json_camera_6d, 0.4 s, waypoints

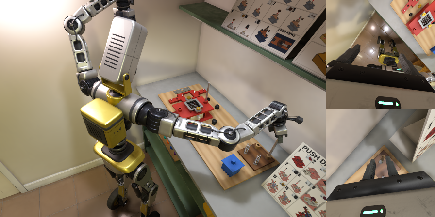R 587 151 1023, 37 72 59, -11 66 -74, 30. L -202 -423 1110, 0 75 66, 81 39 -44, 110. Base. Camera 987, 0 -75 -66
{"right": {"position": [0.587, 0.151, 1.023], "rotation": [0.923, -0.209, -0.324, -0.110, 0.662, -0.741], "gripper": 0.030}, "left": {"position": [-0.202, -0.423, 1.110], "rotation": [0.585, -0.536, 0.609, 0.811, 0.389, -0.437], "gripper": 0.110}, "base": [0.000, 0.000, 0.000]}

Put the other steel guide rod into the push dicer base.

{"right": {"position": [0.587, 0.164, 1.034], "rotation": [0.923, -0.218, -0.316, -0.100, 0.657, -0.747], "gripper": 0.030}, "left": {"position": [-0.202, -0.423, 1.110], "rotation": [0.585, -0.536, 0.609, 0.811, 0.389, -0.437], "gripper": 0.110}, "base": [0.000, 0.000, 0.001]}
